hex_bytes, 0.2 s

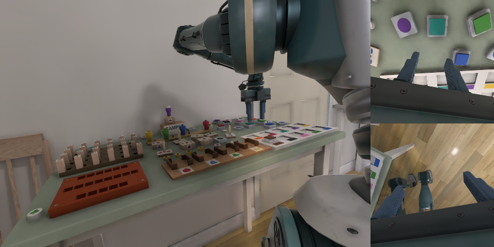R 717 -25 521, 0 100 0, 93 0 -36, 110. L 293 153 742, 0 100 1, 99 -1 13, 48. Base. Camera 211, -2 20 98, 100 10 0

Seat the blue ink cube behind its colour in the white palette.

8008008008008008000007DB7BA84380B7FB6AB910800800800
